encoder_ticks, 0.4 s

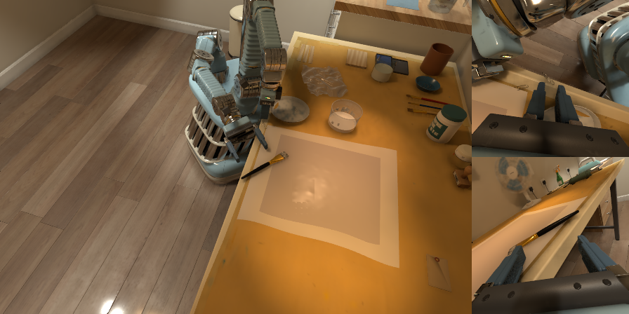R joints -53 90 62 37 113 -11 14, 298 615 755, 4 99 -14, 96 -8 -25, 94. L joints 79 -28 12 108 -1 80 78, 168 486 773, 1 0 -100, -56 -83 -1, 21. Torso joints 229. Camera 734 1226 1580, -35 -56 -75, -88 47 5
1441,3071,2751,2473,3332,1922,2207,94,2949,1728,2187,3281,2036,2962,2938,21,229

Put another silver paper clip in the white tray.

1439,3073,2749,2472,3329,1911,2198,94,2926,1737,2184,3275,2030,2956,2890,41,229
